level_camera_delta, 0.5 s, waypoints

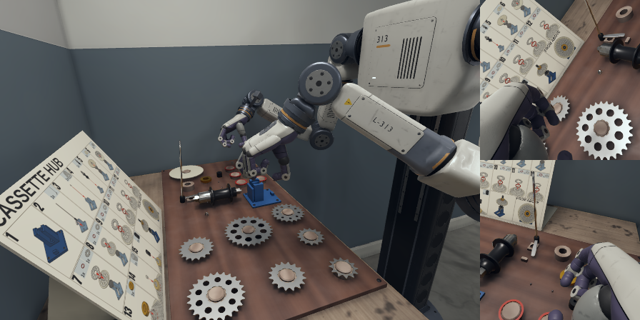R -33 269 864, 8 84 -53, -95 -9 -30, 18, tips 16 22 107, 17 66 108, 6 44 74, -10 40 66, -22 39 60. L 40 228 485, 1 100 0, 98 -1 -17, 20, tips 16 -21 107, 17 -69 108, 6 -44 75, -9 -40 66, -21 -39 60. Base. Camera 1210, -2 34 94, 100 5 0

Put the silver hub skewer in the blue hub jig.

R432487437450508490493t501507500i500498500m500500501r500500501l500501499 L513511544500553500492t501493500i500504500m500500500r499500500l500500499 B500500500
